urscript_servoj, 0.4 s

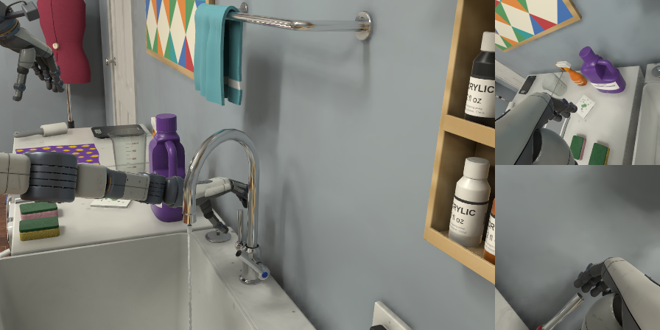R joints 75 41 -101 41 7 -36 91, 669 -488 985, 37 -48 -79, 75 -35 57, 62, tips 15 8 125, 21 85 126, 4 86 125, -12 86 122, -27 89 109. L joints 109 -7 -69 56 62 -98 57, 522 -89 1252, 0 0 -100, -100 0 0, 96, tips 15 12 123, 21 -106 124, 4 -106 125, -13 -107 122, -28 -104 102. Torso joints 640. Camera -323 -937 1463, 87 37 -31, 40 -92 3
servoj([1.3041, 0.7170, -1.7575, 0.7177, 0.1176, -0.6293, 1.5846]) # right
rq_move(90) # right
set_thumb([0.015, 0.008, 0.125]) # right
set_index([0.021, 0.085, 0.126]) # right
set_middle([0.004, 0.086, 0.125]) # right
set_ring([-0.012, 0.086, 0.122]) # right
set_little([-0.027, 0.089, 0.109]) # right
servoj([1.8998, -0.1190, -1.2037, 0.9720, 1.0789, -1.7066, 0.9985]) # left
rq_move(0) # left
set_thumb([0.015, 0.012, 0.123]) # left
set_index([0.021, -0.106, 0.124]) # left
set_middle([0.004, -0.106, 0.125]) # left
set_ring([-0.013, -0.107, 0.122]) # left
set_little([-0.028, -0.104, 0.102]) # left
set_torso([0.640])

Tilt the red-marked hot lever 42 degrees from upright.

servoj([1.2474, 0.6608, -1.7444, 0.6066, 0.0594, -0.5807, 1.6544]) # right
set_thumb([0.015, 0.009, 0.125]) # right
